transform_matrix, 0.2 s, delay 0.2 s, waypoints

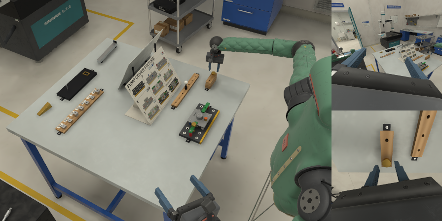R 439 -912 104, 0 0 -100, 99 -11 0, 43. L 527 305 693, 65 -76 -7, -74 -61 -30, 110. Base. Camera 468 743 1491, 12 -66 -74, -99 -15 -3
right matrix: 0.115 0.993 -0.001 0.439 0.993 -0.115 -0.004 -0.912 -0.004 -0.001 -1.000 0.104; gripper: 0.043
left matrix: -0.181 -0.738 0.651 0.527 -0.247 -0.606 -0.756 0.305 0.952 -0.297 -0.072 0.693; gripper: 0.110
base: 0.000 0.000 0.000

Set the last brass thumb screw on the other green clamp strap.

right matrix: 0.119 0.993 0.001 0.439 0.993 -0.119 -0.004 -0.914 -0.004 0.001 -1.000 0.075
left matrix: -0.181 -0.737 0.651 0.526 -0.246 -0.607 -0.756 0.305 0.952 -0.297 -0.072 0.693
